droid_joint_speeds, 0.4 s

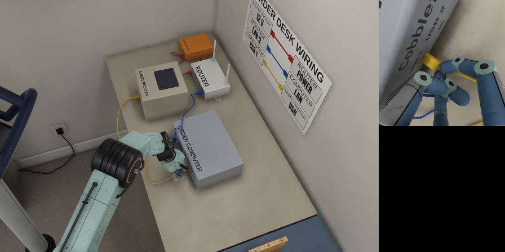R joints -46 52 90 -40 29 -102, 444 397 28, 30 -4 -95, -95 -5 -30, 13, tips 0 28 101, 8 1 134, -8 1 134. Torso joints 304. Base. Camera 250 -217 1308, 19 52 -83, 94 -34 1

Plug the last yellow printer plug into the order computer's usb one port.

[0.00, 0.00, 0.00, 0.00, 0.00, 0.00, 0.82, 0.000, 0.000, 0.003, 0.054, 0.022, 0.032, -0.052, 0.019, 0.030, 0.000, 0.000, 0.000, 0.000]
